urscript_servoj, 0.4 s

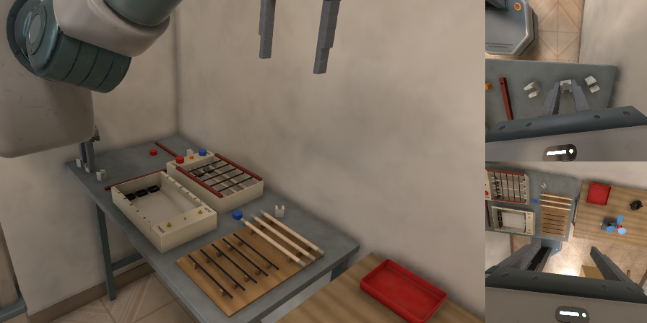R joints -23 133 41 124 128 -77 53, 435 -289 584, 0 0 -100, 0 -100 0, 128. L joints -26 54 6 100 -127 75 16, 311 587 20, 0 0 -100, -20 98 0, 27. Torso joints 920. Base. Camera -103 -767 725, 60 66 -45, 76 -65 5
servoj([-0.4008, 2.3134, 0.7175, 2.1634, 2.2355, -1.3467, 0.9275]) # right
rq_move(0) # right
servoj([-0.4535, 0.9372, 0.1037, 1.7447, -2.2238, 1.3065, 0.2836]) # left
rq_move(201) # left
set_torso([0.920])
set_base([0.000, 0.000, 0.0000])

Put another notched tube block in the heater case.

servoj([-0.4600, 0.9448, 0.1122, 1.7562, -2.2167, 1.3134, 0.2892]) # left
rq_move(255) # left
set_base([0.000, 0.000, -0.0004])
